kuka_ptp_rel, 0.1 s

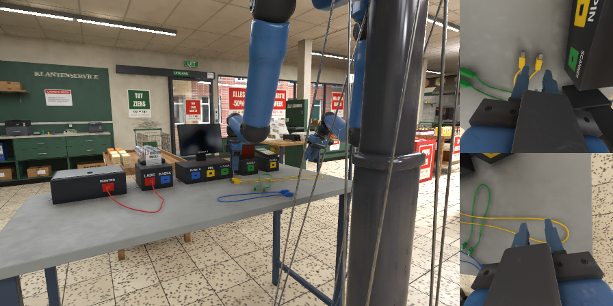R joints 30 -1 108 23 -95 -23, 455 -334 97, 34 25 -91, 0 -97 -26, 32. L joints -18 19 82 0 -95 92, 550 65 77, 10 -3 -99, 96 -26 10, 28. Torso joints 803. Base. Camera -466 649 320, 87 -48 -15, -48 -87 -1

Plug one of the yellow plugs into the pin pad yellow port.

R: PTP_REL {A1 0.05, A2 0.03, A3 -0.06, A4 0.03, A5 0.00, A6 -0.05}
L: PTP_REL {A1 0.07, A2 0.06, A3 -0.47, A4 -0.01, A5 0.40, A6 -0.07}
